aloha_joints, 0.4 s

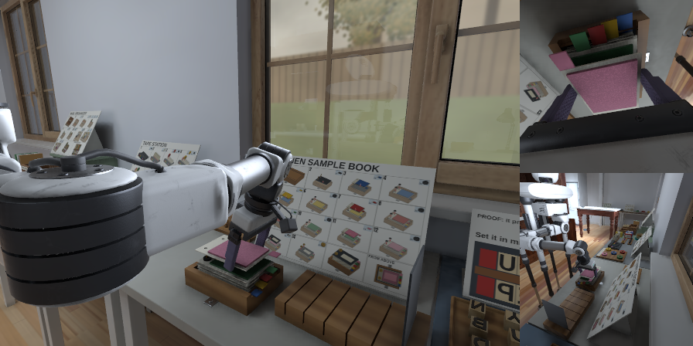R joints 89 91 -91 109 -72 84 -77, 630 -200 88, -2 31 -95, -100 -9 -1, 99. Torso joints 605. Base. Camera 222 -593 392, 74 64 -21, 65 -76 -1
[1.546, 1.580, -1.588, 1.894, -1.263, 1.465, -1.338, 0.90, 0.605, 0.000, 0.000, 0.000]

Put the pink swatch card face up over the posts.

[1.547, 1.574, -1.601, 1.886, -1.278, 1.461, -1.348, 0.87, 0.605, 0.000, 0.000, 0.000]
